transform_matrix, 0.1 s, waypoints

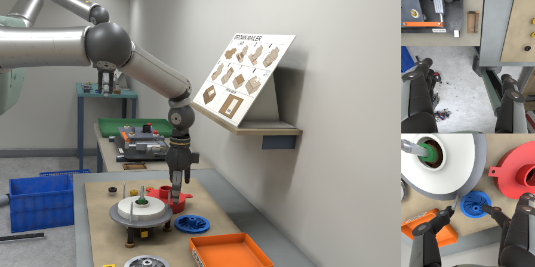R 600 -216 121, 1 -1 -100, 28 96 0, 53, tips 0 -36 145, 23 97 134, 0 34 147, -23 98 133. L 398 392 322, 0 0 -100, 0 -100 0, 126, tips 0 76 145, 23 -74 147, 0 -74 147, -23 -74 147. Base. Camera 372 -1280 572, 25 94 -23, 97 -24 8
right matrix: -0.961 0.275 0.009 0.600 0.275 0.961 -0.006 -0.216 -0.010 -0.003 -1.000 0.121; gripper: 0.053; thumb: 0.000 -0.036 0.145; index: 0.023 0.097 0.134; middle: 0.000 0.034 0.147; ring: -0.023 0.098 0.133
left matrix: 1.000 0.000 -0.002 0.398 0.000 -1.000 -0.004 0.392 -0.002 0.004 -1.000 0.322; gripper: 0.126; thumb: 0.000 0.076 0.145; index: 0.023 -0.074 0.147; middle: 0.000 -0.074 0.147; ring: -0.023 -0.074 0.147
base: 0.000 0.000 0.000

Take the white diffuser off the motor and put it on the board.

right matrix: -0.973 0.231 0.007 0.534 0.231 0.973 -0.006 -0.232 -0.009 -0.004 -1.000 0.174; gripper: 0.076; thumb: 0.000 -0.047 0.145; index: 0.023 0.104 0.128; middle: 0.000 0.046 0.147; ring: -0.023 0.101 0.130
left matrix: 1.000 0.000 0.000 0.398 0.000 -1.000 -0.002 0.392 0.000 0.002 -1.000 0.323
base: 0.000 0.001 0.000
